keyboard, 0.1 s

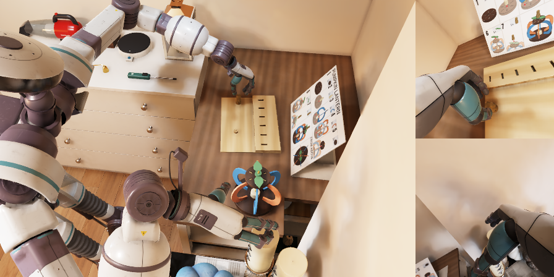R 71 727 368, 55 66 52, 67 2 -74, 119, tips 21 -14 152, 30 130 154, 6 130 155. L 125 1169 1207, -13 99 -5, -93 -14 -33, 36, tips 21 -30 153, 34 -86 154, 9 -86 155. Base. Camera 1253, -2 79 62, 100 3 0

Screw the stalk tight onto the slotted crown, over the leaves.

L> a1 f4
